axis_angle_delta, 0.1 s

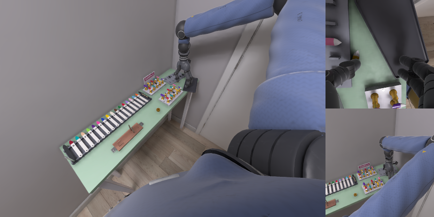R 720 -489 31, -13 -3 -99, -95 -30 14, 80, tips 0 -52 176, 15 51 178, -15 51 178. Base. Camera 126 -40 572, 58 -27 -77, -42 -91 0

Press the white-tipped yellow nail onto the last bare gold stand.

position: 0.3 0.0 0.7; rotation: -0.14 -0.36 0.92 1.1; gripper: 8.0; thumb: 0.0 -0.1 0.0; index: 0.0 0.0 0.0; middle: 0.0 0.0 0.0
base: 0.0 0.0 0.0
